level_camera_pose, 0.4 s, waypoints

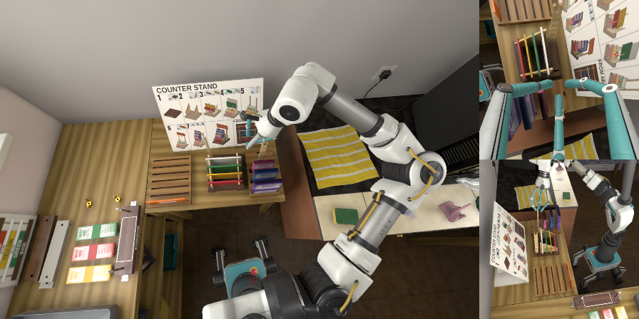R 37 621 327, -29 94 17, 56 3 83, 23, tips 0 -18 199, 16 9 199, -16 9 199. Camera 890, 0 93 37, 100 0 0
R509655332471594517556503583023t500500500i500500500m500500500

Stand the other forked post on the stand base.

R533654335459591500506502600023t500499500
